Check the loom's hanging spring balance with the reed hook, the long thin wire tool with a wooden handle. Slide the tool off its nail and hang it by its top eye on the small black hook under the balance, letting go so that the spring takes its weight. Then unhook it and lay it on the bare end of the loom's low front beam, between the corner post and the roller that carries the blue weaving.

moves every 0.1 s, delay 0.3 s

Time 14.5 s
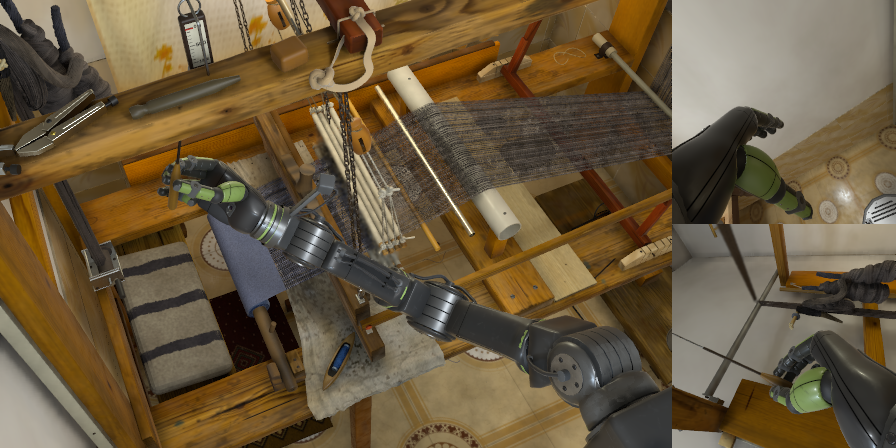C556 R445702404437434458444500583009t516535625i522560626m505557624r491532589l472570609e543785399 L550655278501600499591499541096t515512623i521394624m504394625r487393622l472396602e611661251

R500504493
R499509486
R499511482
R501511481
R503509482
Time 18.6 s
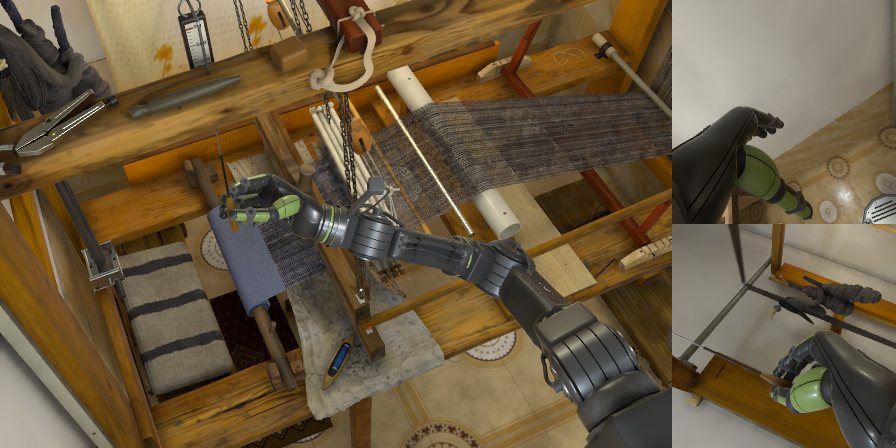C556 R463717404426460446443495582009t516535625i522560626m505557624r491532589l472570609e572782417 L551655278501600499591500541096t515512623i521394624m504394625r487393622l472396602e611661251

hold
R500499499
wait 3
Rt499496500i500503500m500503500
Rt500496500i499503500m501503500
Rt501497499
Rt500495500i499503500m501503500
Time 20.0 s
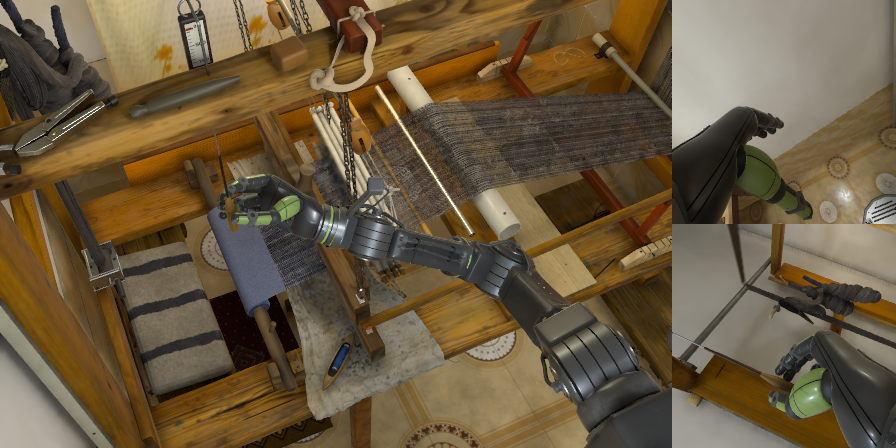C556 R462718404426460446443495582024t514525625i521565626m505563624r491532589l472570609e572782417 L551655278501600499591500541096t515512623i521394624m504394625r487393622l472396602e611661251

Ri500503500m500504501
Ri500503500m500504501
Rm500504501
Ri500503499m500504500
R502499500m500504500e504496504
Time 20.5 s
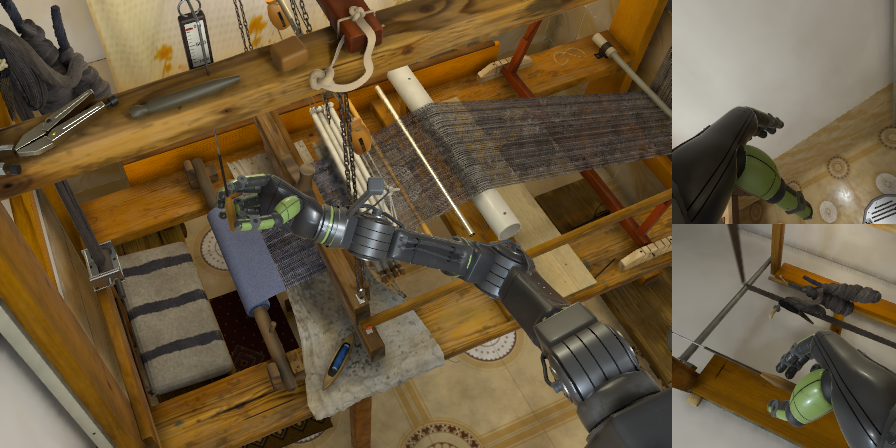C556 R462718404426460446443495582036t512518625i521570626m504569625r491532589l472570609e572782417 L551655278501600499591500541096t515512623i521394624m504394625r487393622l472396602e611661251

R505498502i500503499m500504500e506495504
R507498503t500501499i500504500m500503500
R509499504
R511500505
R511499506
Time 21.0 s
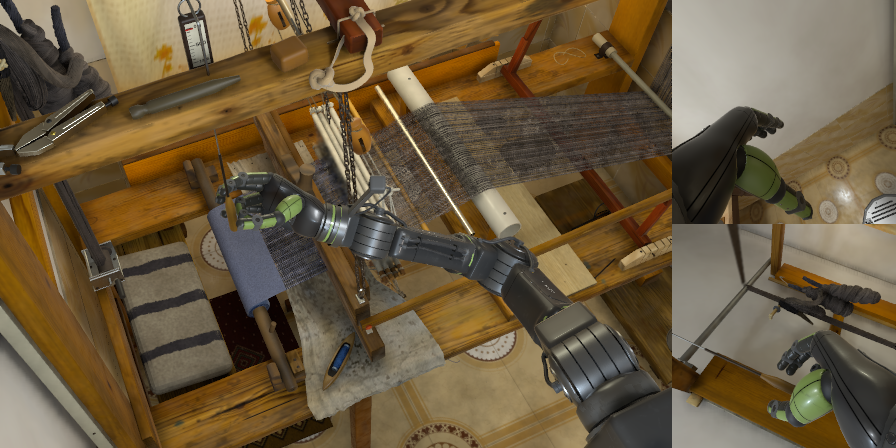C556 R464717405426460446443495582041t512518625i521574625m504575625r491532589l472570609e574781418 L551655278501600499591500541096t515512623i521394624m504394625r487393622l472396602e612661251

R510498505
R508498503
R504499501
R501499500
hold
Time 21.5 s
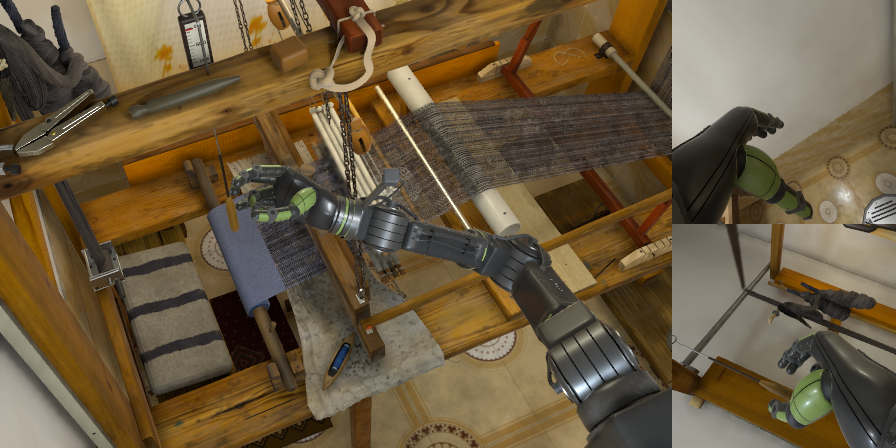C556 R469717408425460446443495582041t512519624i521575625m504575625r491532589l472570609e580780419 L551655278501600499591500541096t515512623i521394624m504394625r487393622l472396602e612661251

hold
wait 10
R497499495499500500500
R493499492498500499500
R491498490498500499500
R491498490498501499500
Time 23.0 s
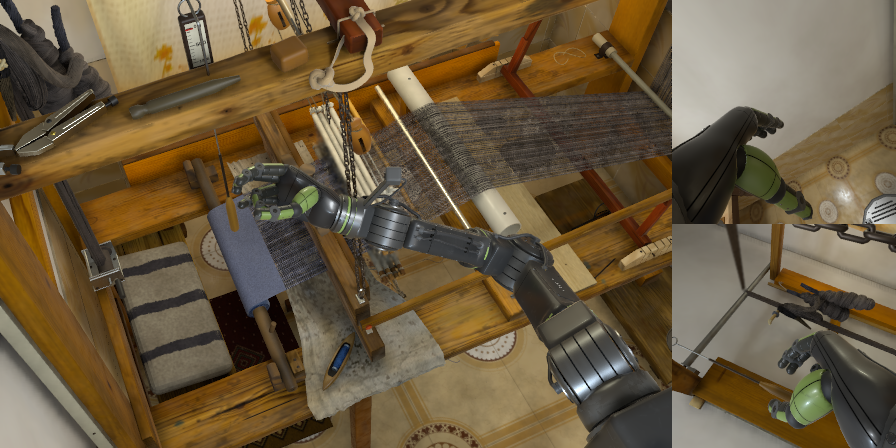C556 R468718408425460447443496582041t512519624i521575625m504575625r491532589l472570609e579781419 L551655279501600499591500541096t515512623i521394624m504394625r487393622l472396602e612661251

R492498492498501499500
R494498493
R495498495
R496499496
R497499497
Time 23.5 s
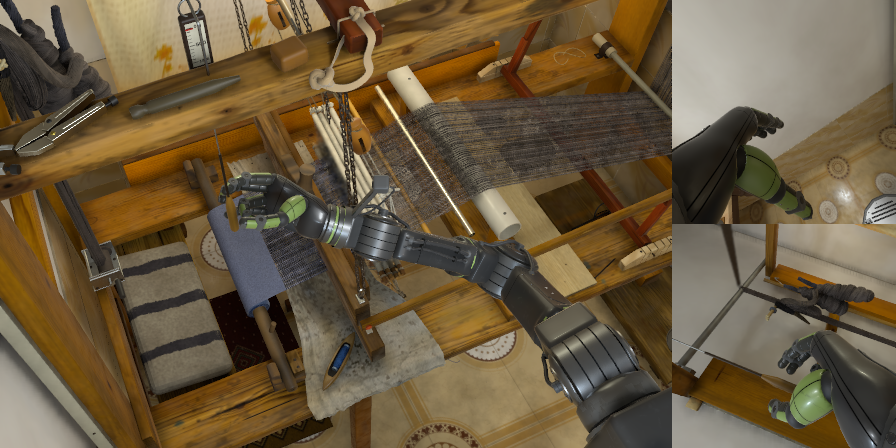C556 R463717404424459449444500583041t512519624i521575625m504575625r491532589l472570609e572782417 L551655278501600499591500541096t515512623i521394624m504394625r487393622l472396602e612661251

R499499497
R500498497
hold
hold
hold
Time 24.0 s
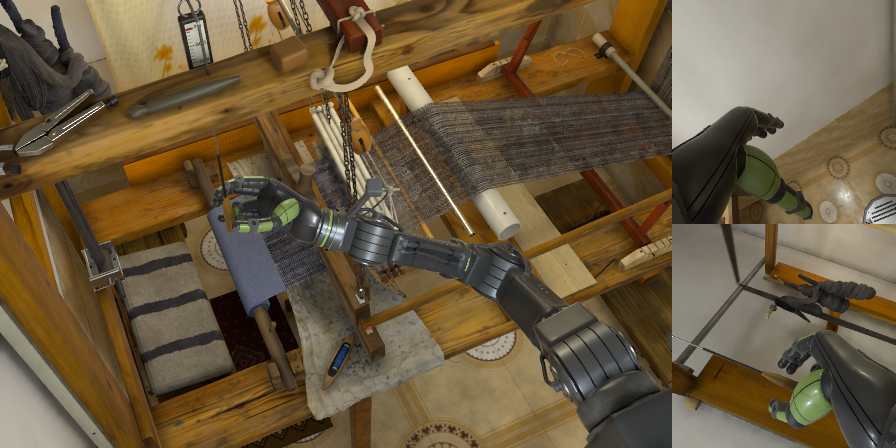C556 R462717403424459449444500583041t512519624i521575625m504575625r491532589l472570609e570783416 L551655278501600499591500541096t515512623i521394624m504394625r487393622l472396602e612661251

Rt500504501i501497501m499497501
Ri502497501
Rt500505501
R501499499t501506500i500497500m500497500
Rt501507500m500497500
Rt502508499i500497500m500497500
Rt501507499i500497500m500497500
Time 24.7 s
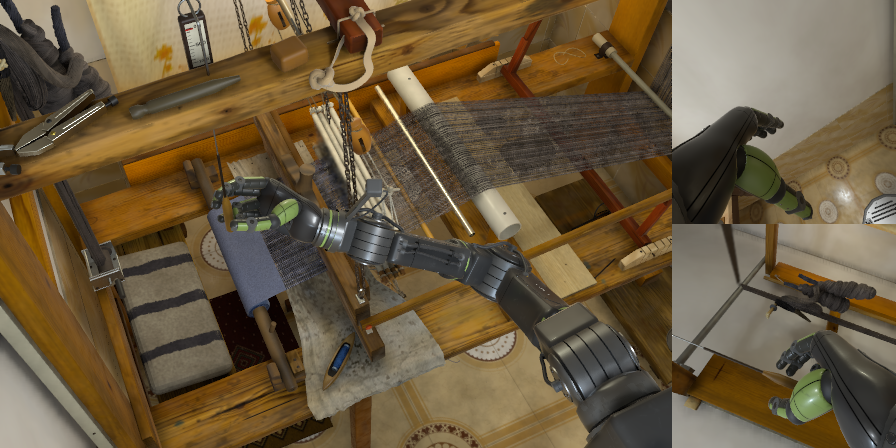C556 R462717403424459449444500583034t512523625i523572626m503572626r491532589l472570609e570782416 L551655278501600499591500541096t515512623i521394624m504394625r487393622l472396602e612661251

Rt501507499m500496500
Ri500497500m500496500
Ri500497500m500496499
Rm500496499
Ri499497500m500496499
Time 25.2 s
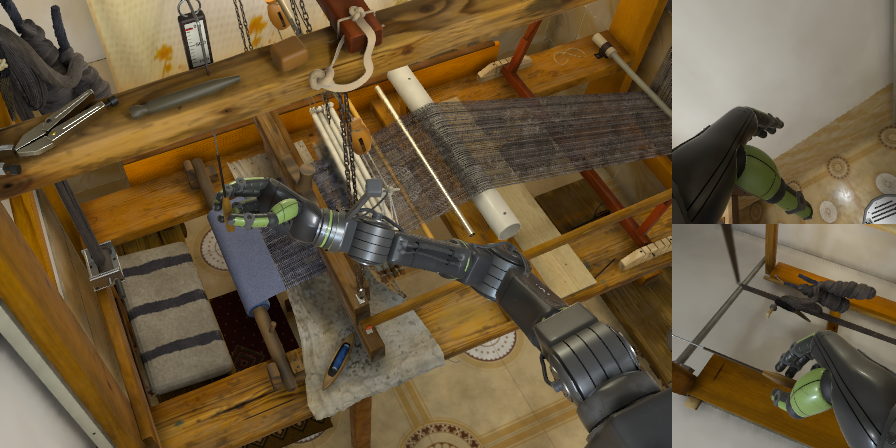C556 R462717403424459449444500583017t514535624i522568626m503566626r491532589l472570609e570783416 L551655278501600499591500541096t515512623i521394624m504394625r487393622l472396602e612661251

Ri499497500m500496500
Ri499497499m501496499
Ri500496499m501496499
Ri500496499m501495498
Rt501501501i500497500m500495498
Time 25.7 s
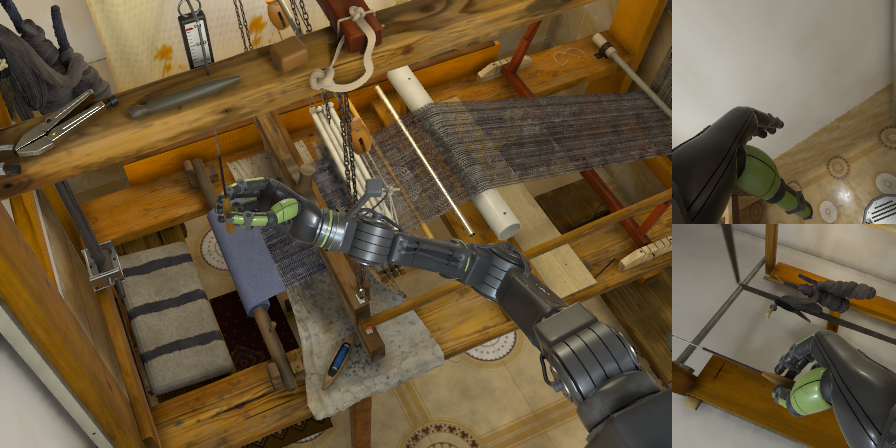C556 R462717403424459449444500583012t514535624i522564626m503561625r491532589l472570609e570783416 L551655278501600499591500541096t515512623i521394624m504394625r487393622l472396602e612661251

Ri500497500
Rt502504500i500497500
Rt502506499i500497500
Ri500496499
Rt502507498
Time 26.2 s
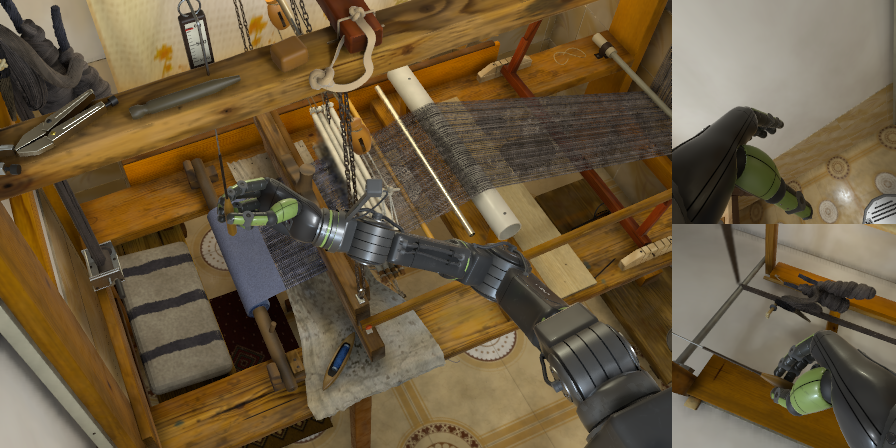C556 R462717403424459449444500583010t514534625i522560626m504557624r491532589l472570609e570783416 L551655278501600499591500541096t515512623i521394624m504394625r487393622l472396602e612661251

hold
R498499497499500502500
R493498494497500505500e488510490
R490498493497500507500e482514484
R489498491497500508500e479517478
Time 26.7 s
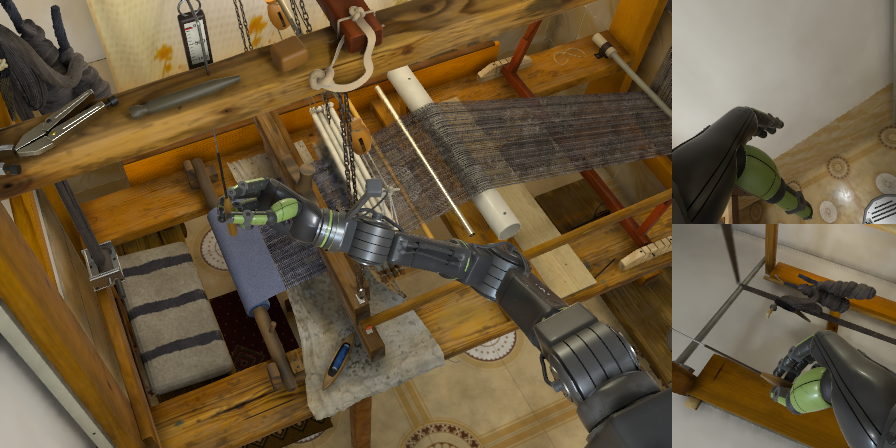C556 R461717402425458449444500583009t515534625i522559626m504557624r491532589l472570609e569783415 L551655278501600499591500541096t515512623i521394624m504394625r487393622l472396602e612661251

R489498490496500508500
R488498490496500508500
R489497491497500508500
R489497491497500508500
R490497493497500507500
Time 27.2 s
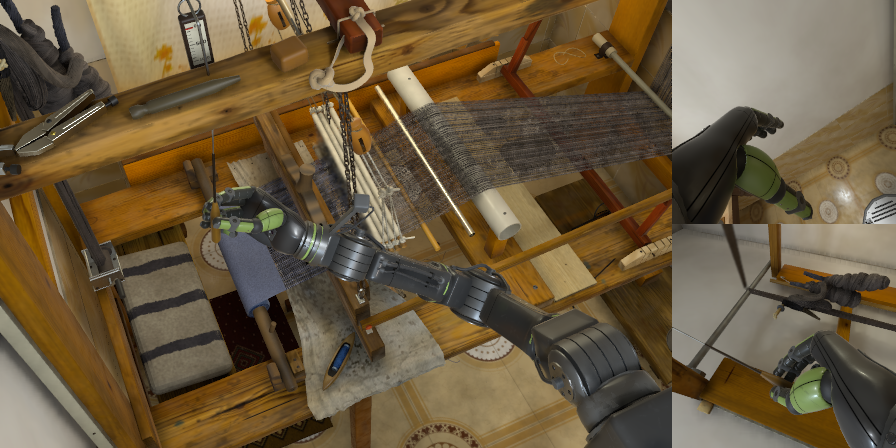C556 R456716399431446452444498583009t515534625i522559626m504557624r491532589l472570609e558792403 L551655278501600499591500541096t515512623i521394624m504394625r487393622l472396602e611661251

R490496494497500506500
R491495495498500505500
R493494495498500504500
R496493496
R497493497
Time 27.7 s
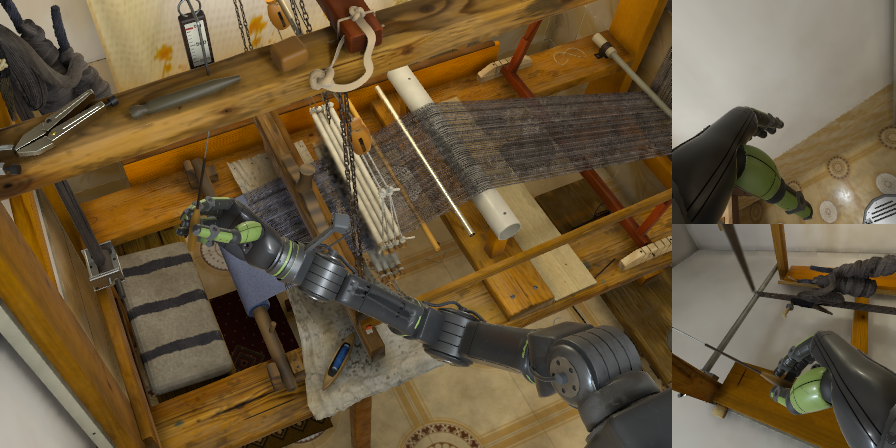C556 R449714395439435455445495583009t515535625i522559626m504557624r491532589l472570609e547796388 L550655278501600499591500541096t515512623i521394624m504394625r487393622l472396602e611661251

R497492498
R497493498
R496493497
R495492496
R495492496
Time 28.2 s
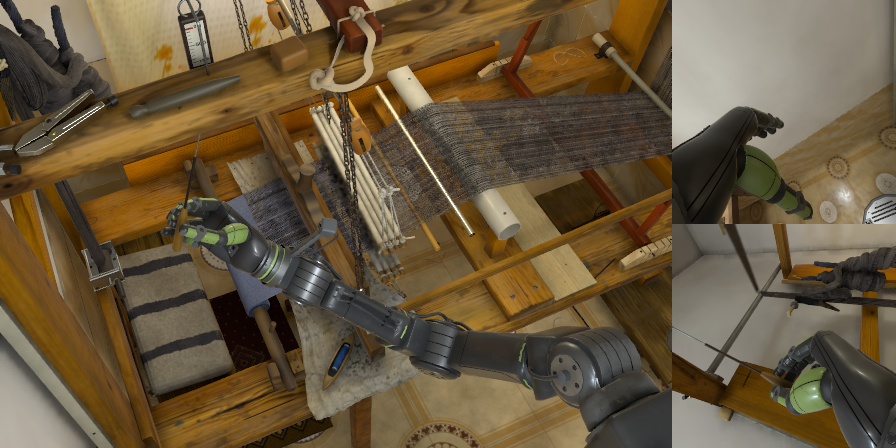C556 R446711393441432456445495583009t515535625i522559626m504557624r491532589l472570609e543795386 L550655278501600499591499541096t515512623i521394624m504394625r487393622l472396602e611661251

R496493497
R498496498
hold
hold
hold
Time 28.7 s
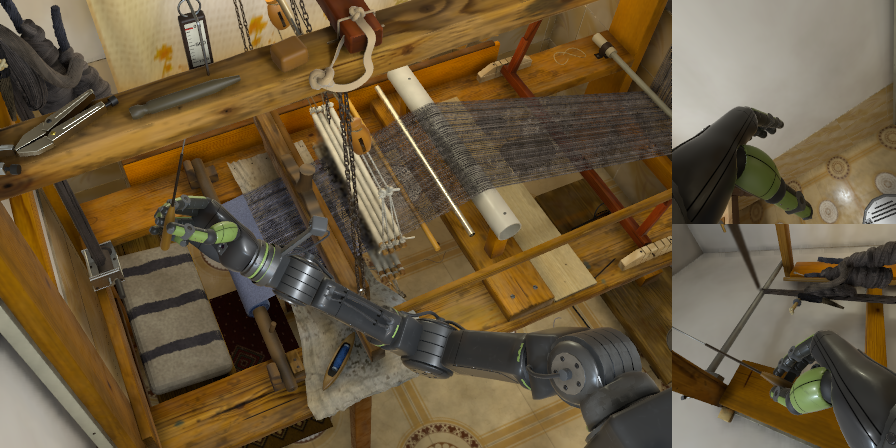C556 R443708392441432456445495583009t515535625i522559626m504557624r491532589l472570609e539792385 L550655278501600499591499541096t515512623i521394624m504394625r487393622l472396602e611661251

hold
R502498499
hold
R503498499
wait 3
R498508498502501495500
R496519496503503489500
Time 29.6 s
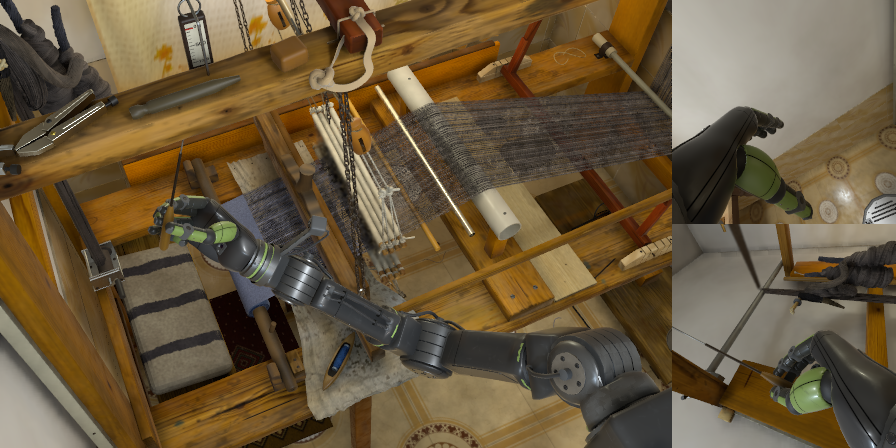C556 R443708392441432456445495583009t515535625i522559626m504557624r491532589l472570609e540792385 L550655278501600499591499541096t515512623i521394624m504394625r487393622l472396602e611661251

R498531497504503485500e519503519
R502539498505503484500e526503524
R504544500506504483500
R505544500506504483500
R505545500505504482500
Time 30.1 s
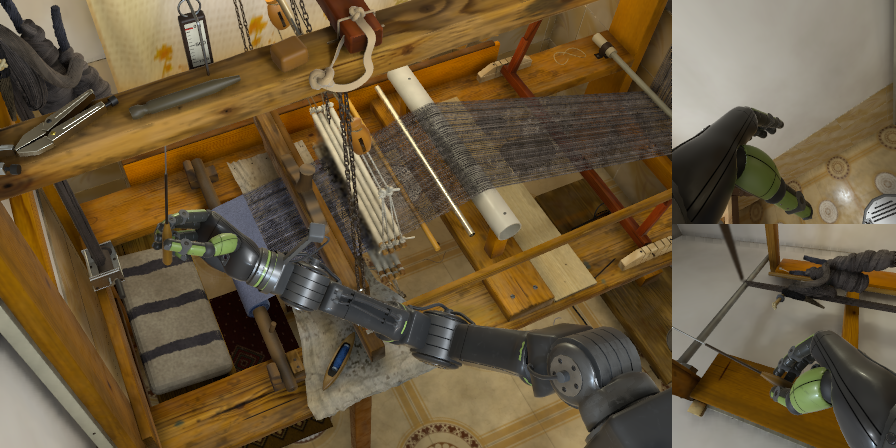C556 R441725391425452455449501586009t515535625i522559626m504557624r491532589l472570609e547794392 L550655278501600499591499541096t515512623i521394624m504394625r487393622l472396602e611661251

R505546500505504482500e523500516
R505546500505503482500e520498516
R505545500505503483500e517497513
R505545500506504483500e513497510
R504546500506504482500e510497508
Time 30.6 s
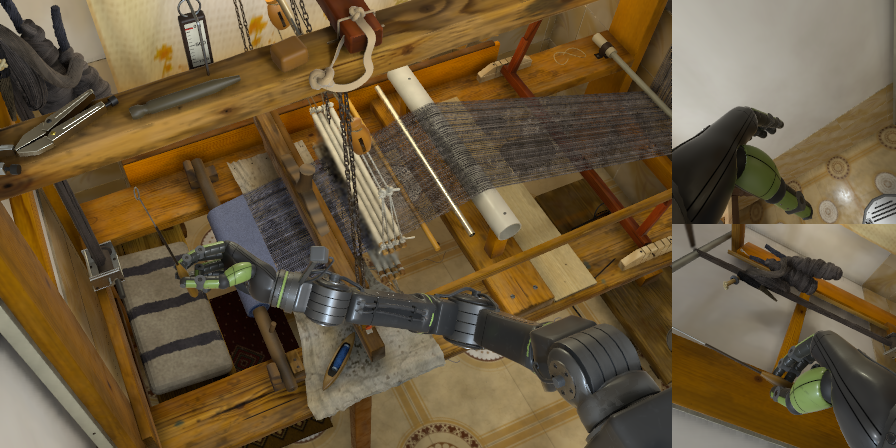C556 R443752391411484458456509590009t515535625i522559626m504557624r491532589l472570609e560795401 L550655278501600499591499541096t515512623i521394624m504394625r487393622l472396602e611661251

R503546500505504482500e507497507
R503545500505504483500e504496505
R504546500505504482500e502497504
R504546500505504482500e499497503
R503545500505503482500
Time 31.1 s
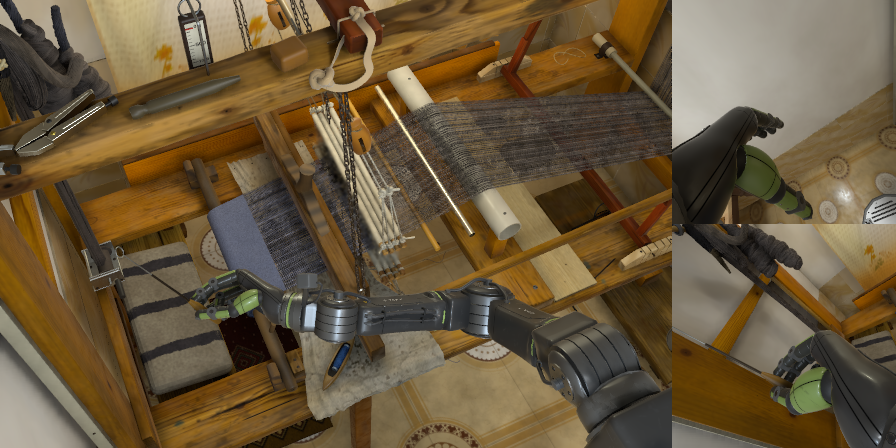C556 R444777392408515464466511593009t515535625i522559626m504557624r491532589l472570609e565794404 L551655278501600499591500541096t515512623i521394624m504394625r487393622l472396602e611661251

R502544500505503482500
R503545500505504482500e491500496
R503547499505504482500e489500494
R502546500506504483500e487501492
R502545500505504483500e486503489
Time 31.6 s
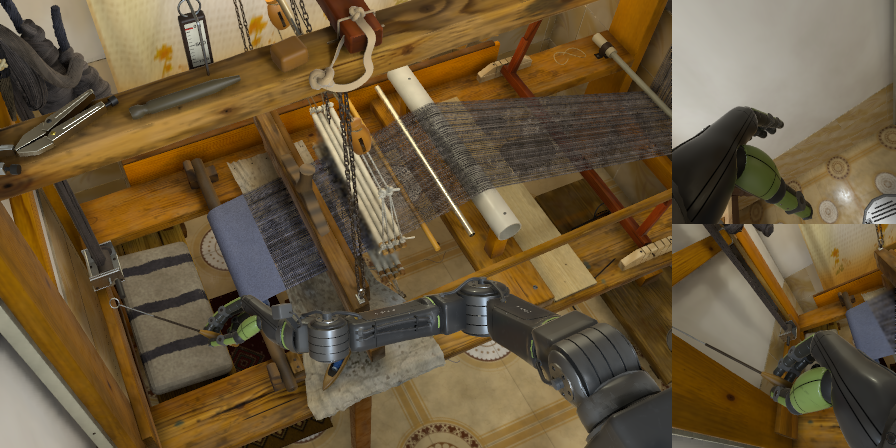C556 R446807393418551475477512597009t515535625i522559626m504557624r491532589l472570609e563793404 L551655278501600499591500541096t515512623i521394624m504394625r487393622l472396602e611661251

R503545500505504482500e484504487
R503545500505504482500e483504484
R502546500505504482500e481504481
R502546500505504483500e479504477
R502546500505504483500e477503474
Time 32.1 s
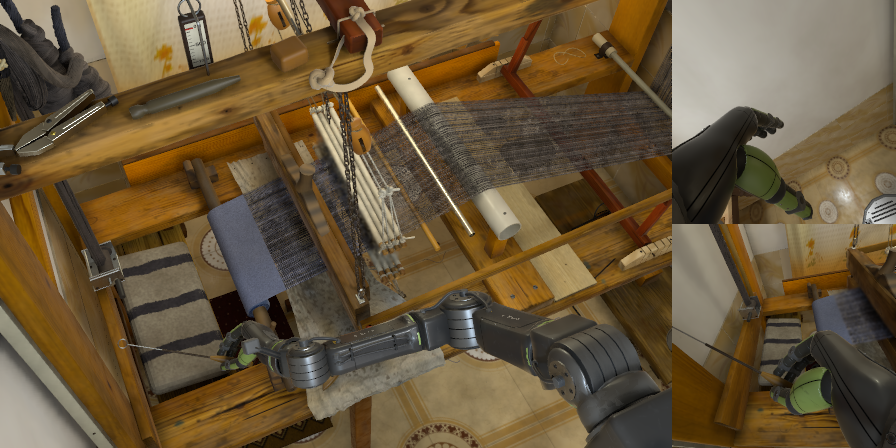C556 R448834393438577486488508599009t515535625i522559626m504557624r491532589l472570609e555795397 L551655278501600499591500541096t515512623i521394624m504394625r487393622l472396602e611661251

R502543500505504484500
R502535500504503486500
R502526500503502490500
R502513500502501494500
hold
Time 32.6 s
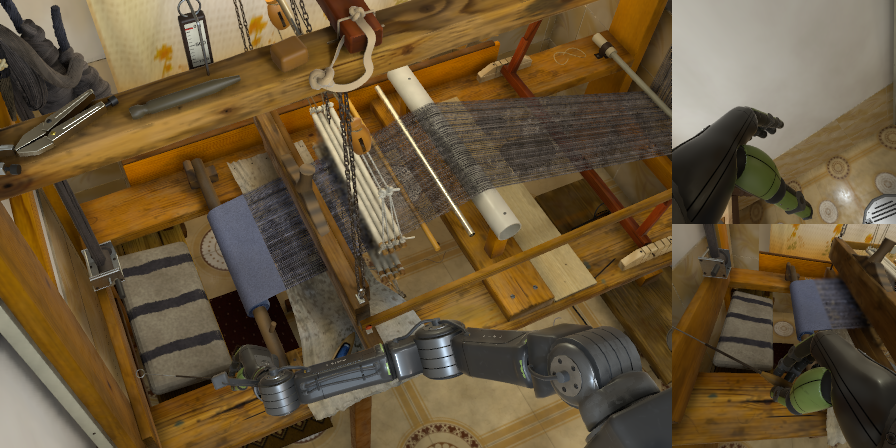C556 R449856394461592496495502600009t515535625i522559626m504557624r491532589l472570609e543796383 L550655278501600499591499541096t515512623i521394624m504394625r487393622l472396602e611661251

hold
hold
hold
hold
R500498499
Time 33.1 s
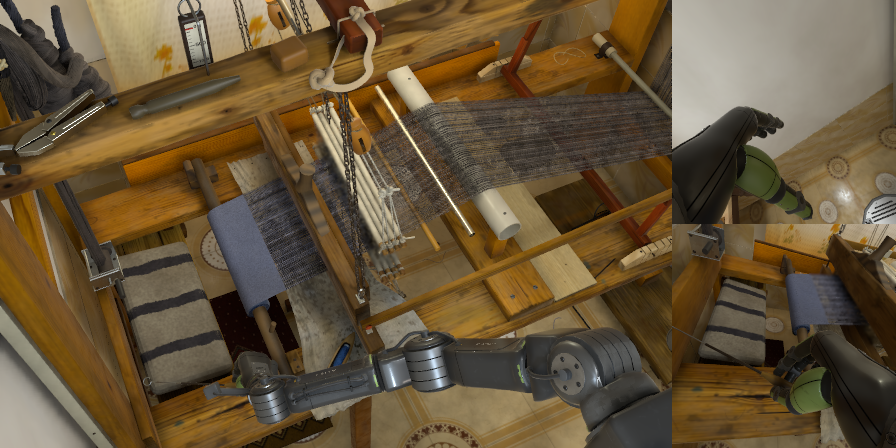C556 R449860394466594498496500600009t515535625i522559626m504557624r491532589l472570609e541796380 L551655278501600499591500541096t515512623i521394624m504394625r487393622l472396602e612661251

R500498500
hold
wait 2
R501500499 L502501499
R501505499e499506500 L502506499e499507501
R501512499e499514501 L502513499e499515503
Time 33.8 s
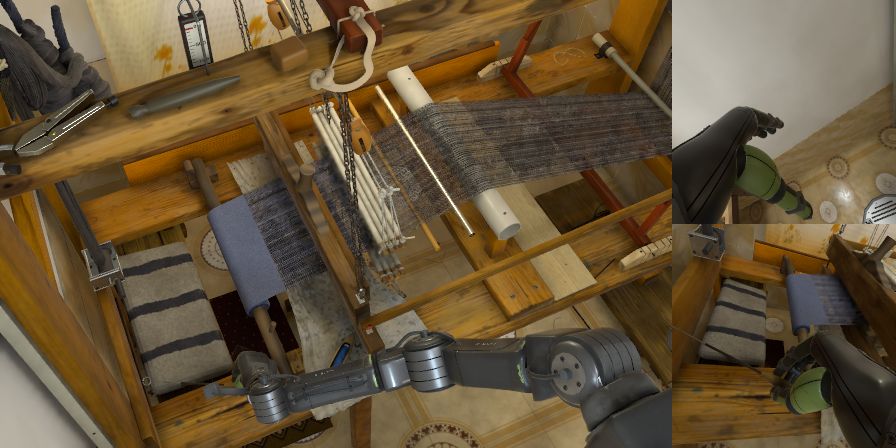C556 R449860394466594498496500600009t515535625i522559626m504557624r491532589l472570609e540795380 L550655278501600499591499541096t515512623i521394624m504394625r487393622l472396602e611661251

R501519500e499520500 L502520499e499521501
R501523500e499521498 L503524499e501521496
R501524499e499521497 L502525499e501521494
R501521499e499520499 L502522499e500520498
R501518499e500520500 L502520499e499520502
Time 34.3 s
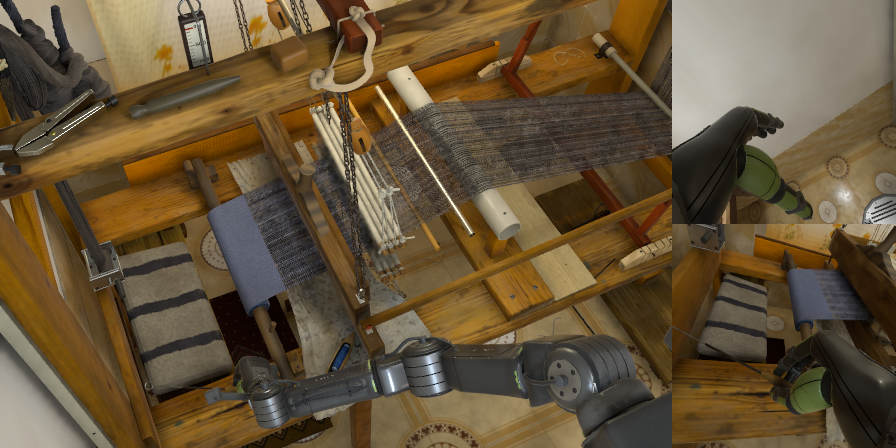C556 R449869394466594498496500600009t515535625i522559626m504557624r491532589l472570609e540803380 L551664278501600499591499541096t515512623i521394624m504394625r487393622l472396602e612668250

R501518500e500520501 L502518499e499521503
R501518500e500521501 L502518499e499521504
R501519500e500521500 L502520499e500521501
R501519500e500521500 L502521499e499521501
R501519500e500521500 L502520499e499521502
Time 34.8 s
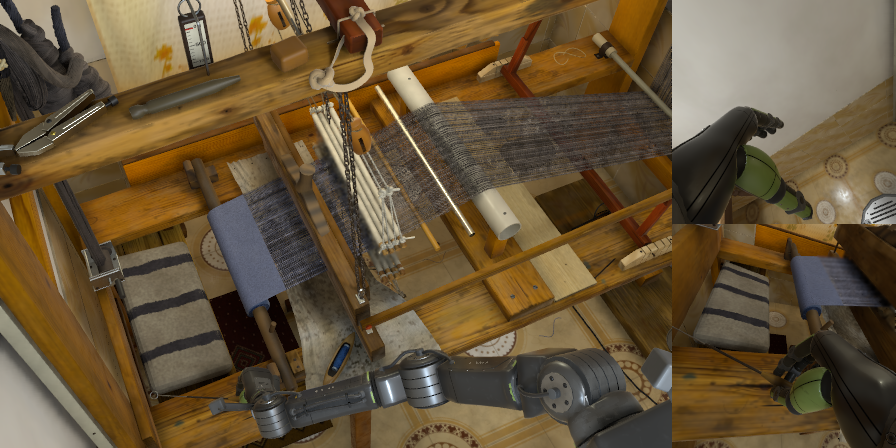C556 R449882394466594498496500600009t515535625i522559626m504557624r491532589l472570609e540814379 L550677278501600499591499541096t515512623i521394624m504394625r487393622l472396602e612680249

R501517500e501521501 L502518499e498521505
R501513499e501520503 L501513500e497521510
R501505499e501512503 L501506500e497513509
L502501499
R500498500
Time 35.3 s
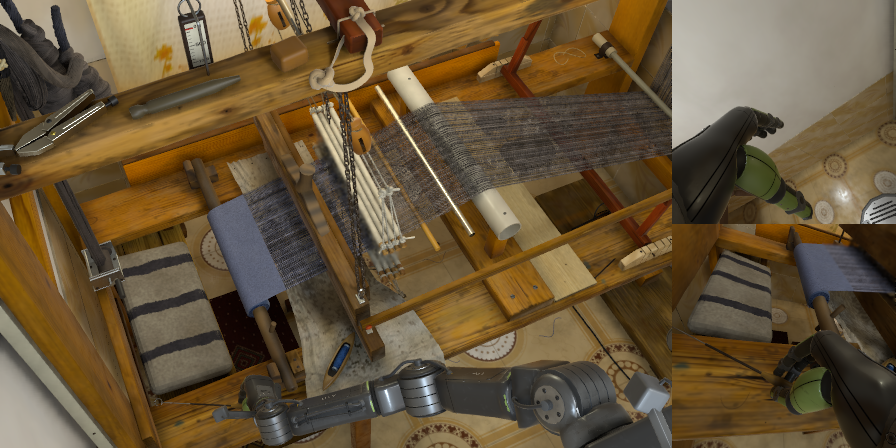C556 R449891394466594498496500600009t515535625i522559626m504557624r491532589l472570609e540826380 L550686278501600499591500541096t515512623i521394624m504394625r487393622l472396602e612691251

hold
hold
hold
R501501499
R501503499
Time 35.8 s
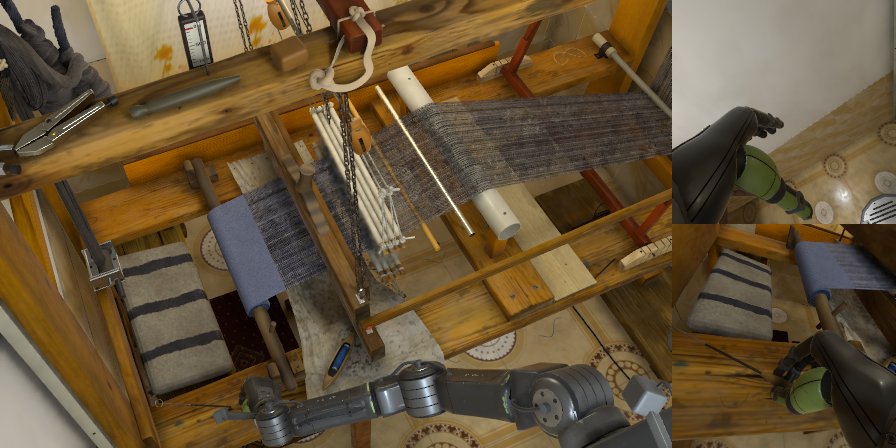C556 R449891394466594498496500600009t515535625i522559626m504557624r491532589l472570609e540826380 L551686278501600499591500541096t515512623i521394624m504394625r487393622l472396602e611692251

R500504499
R500504499
R501504499
R501504499
R501504499
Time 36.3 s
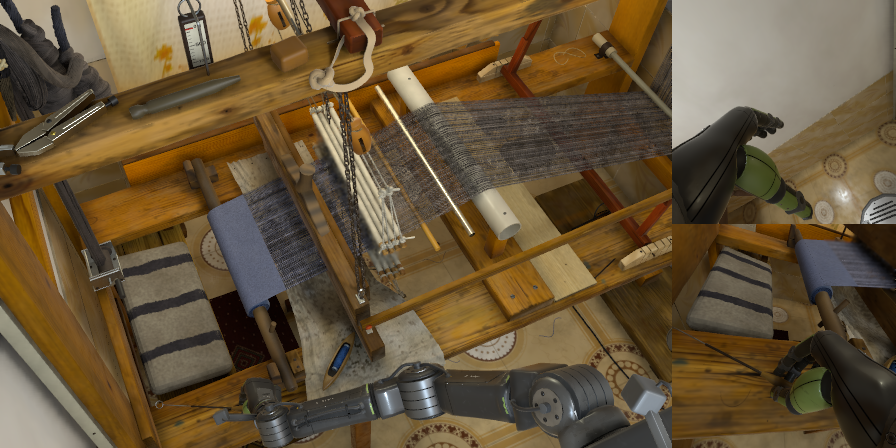C556 R449893394466594498496500600009t515535625i522559626m504557624r491532589l472570609e539827379 L551686278501600499591500541096t515512623i521394624m504394625r487393622l472396602e611692251

R501504499
R501504499
R500504499
R500504499
R501504499
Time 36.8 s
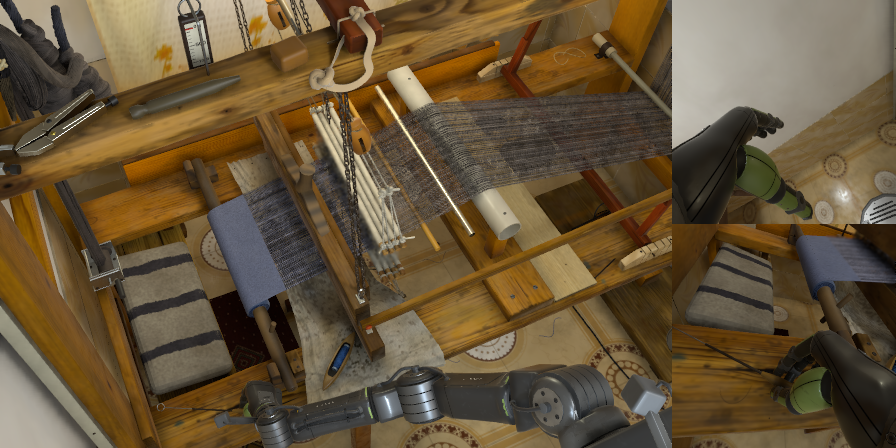C556 R449897393466594498496500600009t515535625i522559626m504557624r491532589l472570609e539827377 L551686278501600499591500541096t515512623i521394624m504394625r487393622l472396602e611692251

R501504500
R501504500
R501504500
R501498499t500501499
Rm500499500
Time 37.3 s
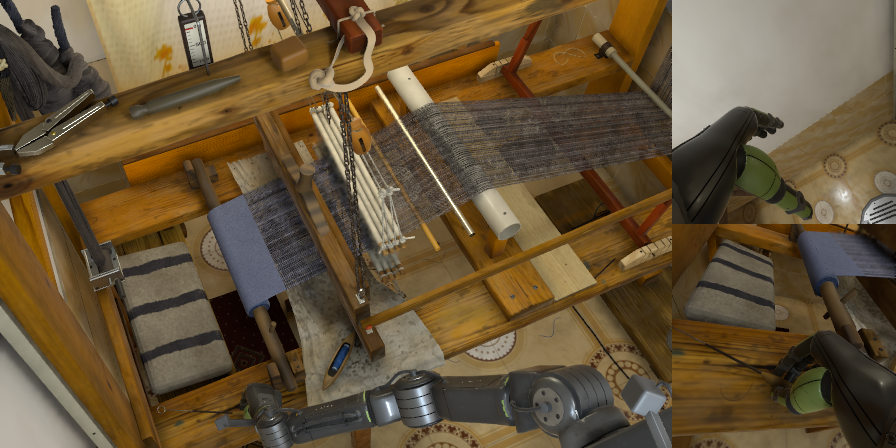C556 R449900393466594498496500600008t516534625i522559626m504557623r491532589l472570609e538827375 L551686278501600499591500541096t515512623i521394624m504394625r487393622l472396602e611692251

hold
Rt500504498
Rt501506498
Rt501508498
Rt500502499i500503500m500503500
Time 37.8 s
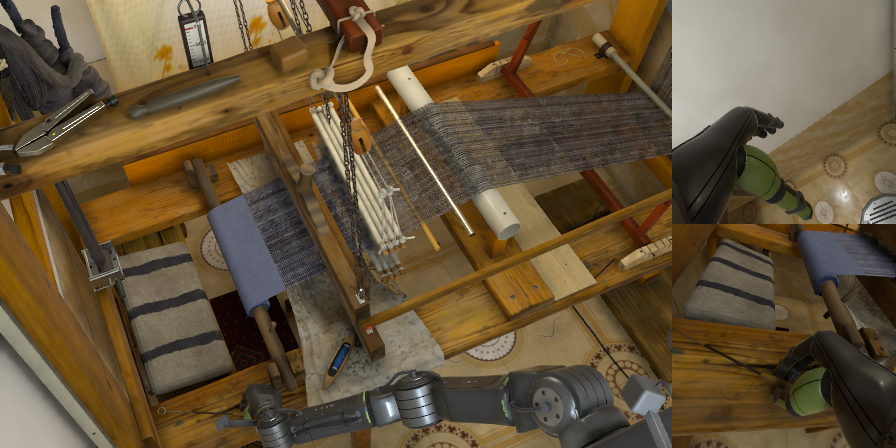C556 R449899393466594498496500600010t515533625i522558625m504556623r491532589l472570609e538827375 L551686278501600499591499541096t515512623i521394624m504394625r487393622l472396602e611692251

Rt499492501i499503500
Rt500491501i499503500m501503500
Rt500490501i499503500m501503500
Rt499492500
Rt499492500i500503500m500503500
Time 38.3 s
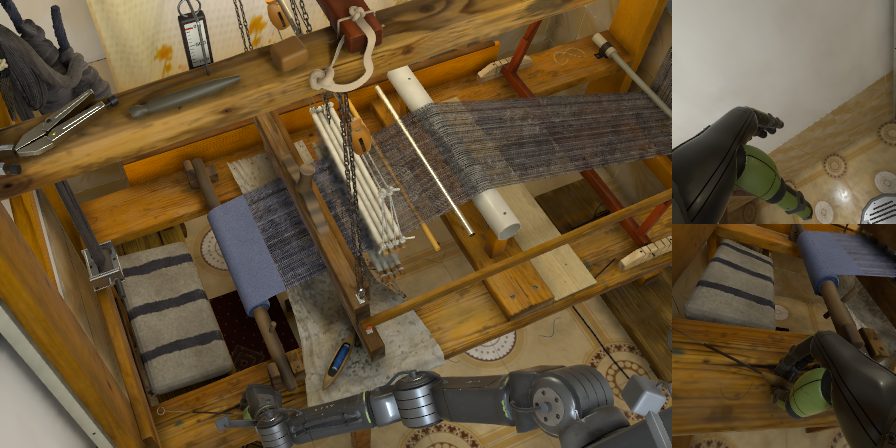C556 R449899393466594498496500600019t515527625i521562626m504560624r491532589l472570609e538827375 L551686278501600499591499541096t515512623i521394624m504394625r487393622l472396602e611692251

Rt499493500i500503500m499503500
Rt499496500m499504501
Ri500503500m500504501
Ri500503500m500504501
Rm500504501
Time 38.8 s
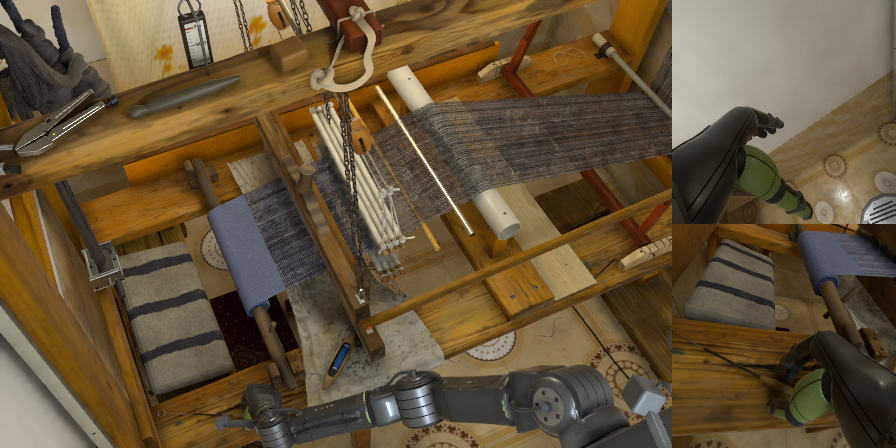C556 R449899393466594498496500600033t514517625i521566626m504564624r491532589l472570609e538827375 L551686278501600499591499541096t515512623i521394624m504394625r487393622l472396602e611692251

Rt500501500i500503500m500504501
Ri500503500m500504501
Ri500503500m500504500
Ri500503500m500504500
R501498500i500503500m500504500
R501493500i500503500m500505501
R501487499m500505501
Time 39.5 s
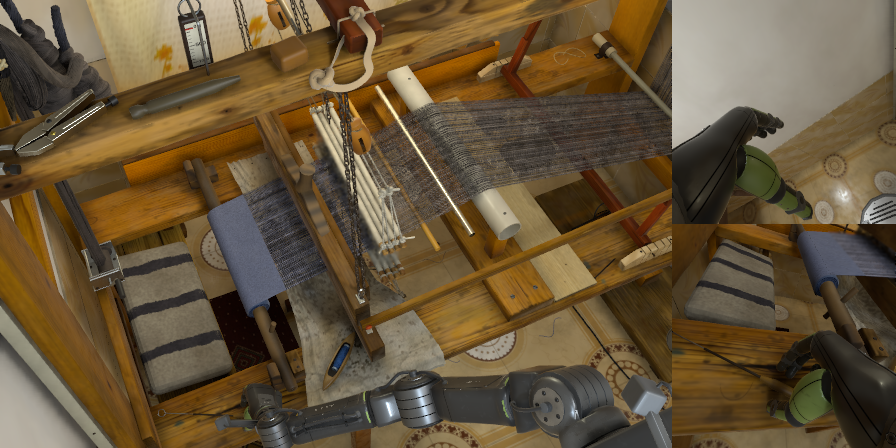C556 R449899393466594498496500600037t514518625i521571626m504570624r491532589l472570609e538827375 L551686278501600499591500541096t515512623i521394624m504394625r487393622l472396602e611692251

R501480498
R502474498m500501500
R505468496
R508464493
R510461491t500500499
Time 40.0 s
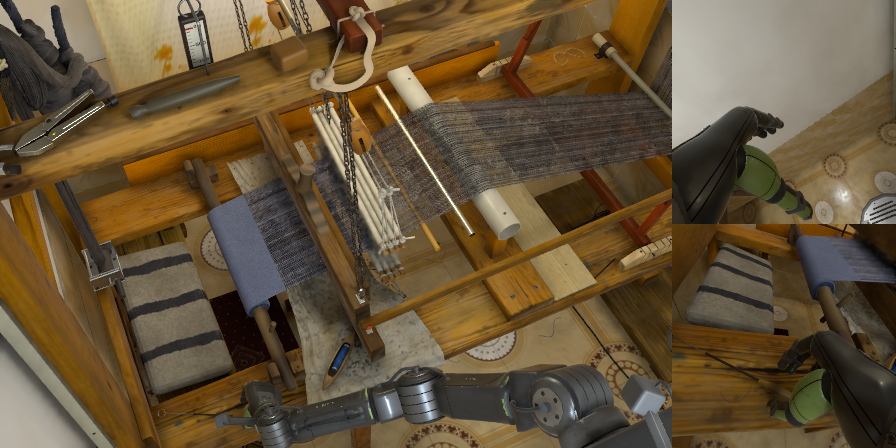C556 R449893393466594498496500600042t514518625i521575626m504576625r491532589l472570609e540827379 L551686278501600499591499541096t515512623i521394624m504394625r487393622l472396602e611692251

R512459490
R512459489e506496514
R511462490e503495512
R509471492e501496508
R506480494
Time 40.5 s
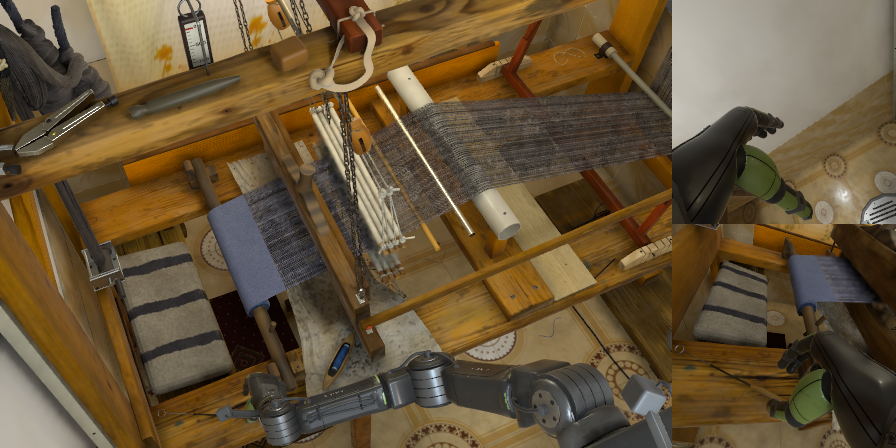C556 R454873389466594498496500600042t514518624i521575626m504576625r491532589l472570609e545827388 L551686278501600499591499541096t515512623i521394624m504394625r487393622l472396602e611692251

R503490497
R501496499
hold
hold
hold
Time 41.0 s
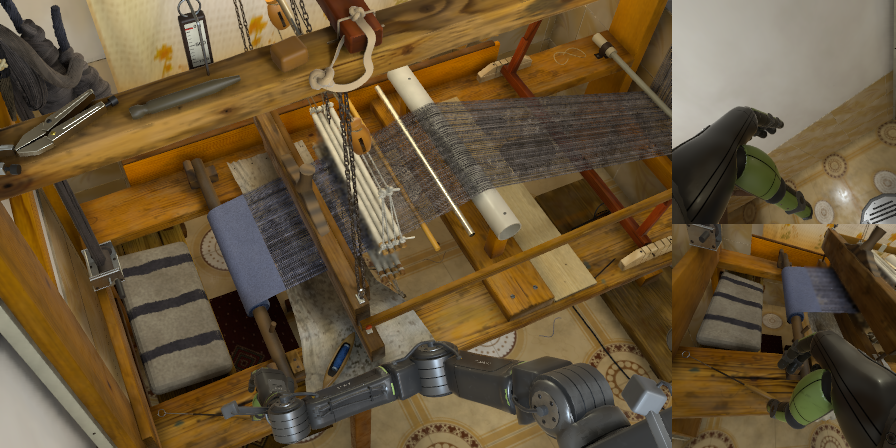C556 R458862386466594498496500600042t514518624i521575626m504576625r491532589l472570609e546826390 L551686278501600499591499541096t515512623i521394624m504394625r487393622l472396602e611692251

hold
hold
hold
hold
hold
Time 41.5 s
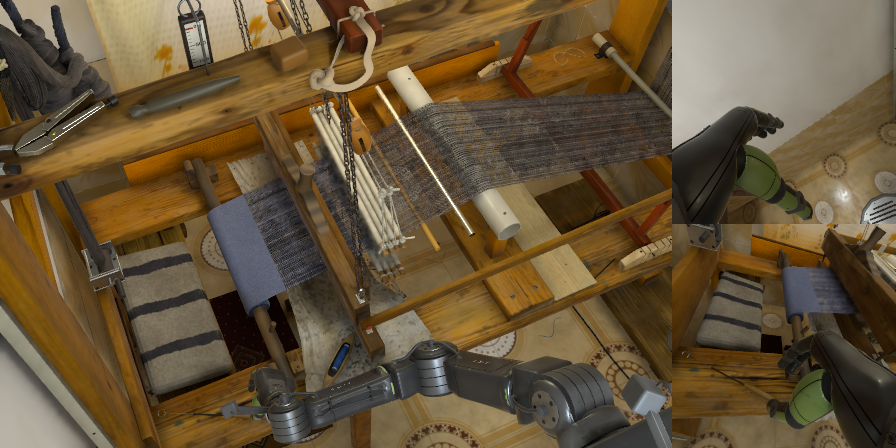C556 R458862386466594498496500600042t514518624i521575626m504576625r491532589l472570609e546826390 L551686278501600499591500541096t515512623i521394624m504394625r487393622l472396602e611692251

hold
hold
hold
hold
hold
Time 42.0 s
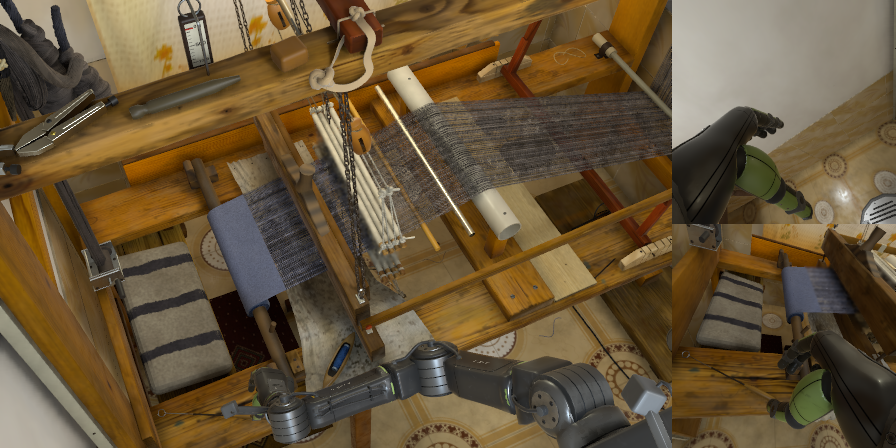C556 R458862386466594498496500600042t514518624i521575626m504576625r491532589l472570609e546826390 L551686278501600499591500541096t515512623i521394624m504394625r487393622l472396602e611692251

done
